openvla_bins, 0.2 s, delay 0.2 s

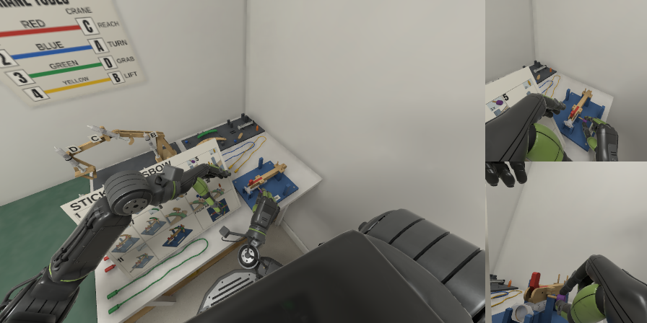R 75 119 621, 9 -41 91, 49 -78 -40, 2, tips 15 33 124, 16 55 126, 7 45 63, -10 43 56, -22 41 51. L -56 82 459, 67 55 50, -12 74 -66, 96, tips 15 12 123, 21 -106 124, 4 -106 125, -13 -107 122, -28 -104 102. Base. Head -24 49. Camera 623, 0 -66 -75

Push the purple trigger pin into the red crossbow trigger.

125 126 130 133 120 127 0 128 128 128 128 128 128 128 128 128 128 128 128 128 128 128 128 128 128 128 128 128 255 128 128 128 128 128 128 128 128 128 128 128 128 128 128 128 128 128 128 128 128
